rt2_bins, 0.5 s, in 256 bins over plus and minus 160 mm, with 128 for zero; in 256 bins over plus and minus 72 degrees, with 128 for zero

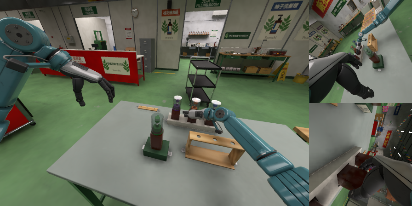R 765 -79 892, 82 3 -56, -6 100 -4, 68, tips 15 5 124, 24 88 125, 6 88 125. L 441 310 1123, 0 0 -100, -58 82 0, 78, tips 15 0 125, 24 -93 126, 7 -94 126. Base. Head 15 32. Camera 183 23 1315, 82 22 -53, 26 -97 0

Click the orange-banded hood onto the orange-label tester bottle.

0 128 127 164 131 129 124 75 128 129 128 128 128 128 128 128 128 128 128 128 128 128 128 46 128 128 128 128 128 128 128 128 128 128 128 128 128 128
